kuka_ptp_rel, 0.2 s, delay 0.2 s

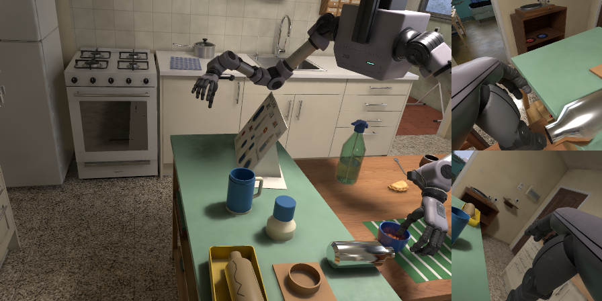R joints 21 29 96 77 -60 -44, 619 -281 1080, 41 40 -82, 58 58 57, 96, tips 15 -13 123, 26 104 125, 5 106 125, -16 107 122, -40 103 103. L joints -25 49 98 2 -39 103, 427 562 925, 43 -19 -88, -50 -86 -6, 64, tips 15 -7 124, 24 -86 126, 5 -86 125, -14 -87 122, -36 -87 109. Torso joints 556. Base. Camera 1342 900 1582, -51 -72 -46, -84 54 8

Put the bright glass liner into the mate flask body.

R: PTP_REL {A1 -0.19, A2 0.29, A3 0.14, A4 0.20, A5 0.06, A6 0.04}
L: PTP_REL {A1 -0.15, A2 -0.27, A3 0.19, A4 -0.21, A5 -0.11, A6 -0.01}
L: GRIP(63.9)
